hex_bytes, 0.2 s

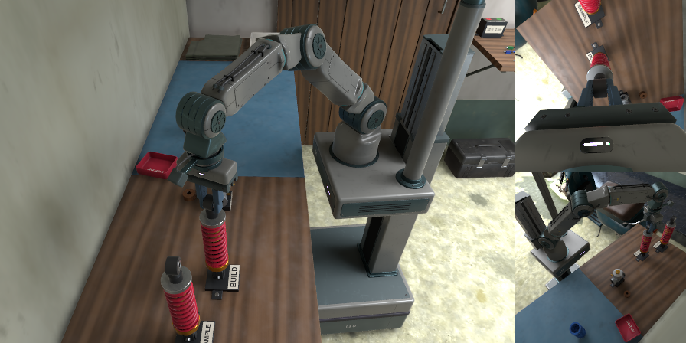R -98 586 573, 0 100 0, -92 0 39, 23. Base. Camera 1662, 0 65 76, 100 0 0

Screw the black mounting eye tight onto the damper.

80080080080080180D885800800800
